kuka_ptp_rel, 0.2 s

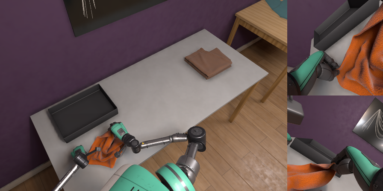R joints 68 64 -80 129 -14 -56 93, 558 -138 116, 66 14 -74, 74 7 67, 0, tips 16 39 125, 21 52 126, 3 46 125, -13 47 121, -27 49 109. L joints 78 38 -82 107 36 -74 73, 547 64 16, 1 -3 -100, -100 2 -1, 0, tips 15 -37 124, 22 -51 126, 5 -51 126, -13 -47 122, -28 -49 110. Torso joints 199. Base. Camera -59 41 1279, 49 -34 -80, -57 -82 0

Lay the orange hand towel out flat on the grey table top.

L: PTP_REL {A1 -0.01, A2 0.04, A3 0.01, A4 0.05, A5 -0.01, A6 0.00, A7 0.01}
L: SET_middle({middle_x -0.1, middle_y 0.3, middle_z -1.2})
